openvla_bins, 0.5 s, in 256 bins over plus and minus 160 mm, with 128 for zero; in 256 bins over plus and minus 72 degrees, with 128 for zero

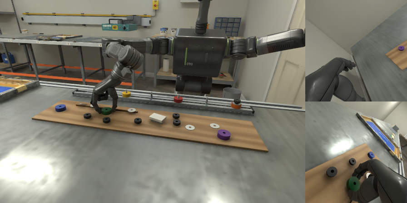R -183 30 685, -2 90 43, -99 5 -14, 34, tips 15 20 125, 24 69 125, 6 69 125, -10 40 66, -22 39 59. L 562 -232 532, -2 91 42, 20 -41 89, 96, tips 15 12 123, 21 -106 124, 4 -106 125, -13 -107 122, -28 -104 102. Base. Camera 337, 2 -91 -42

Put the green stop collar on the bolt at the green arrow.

128 103 117 128 128 128 44 127 131 127 127 125 127 128 125 127 128 128 125 129 128 126 128 128 128 128 128 128 255 128 128 128 128 128 128 128 128 128 128 128 128 128 128 128 128 128 128
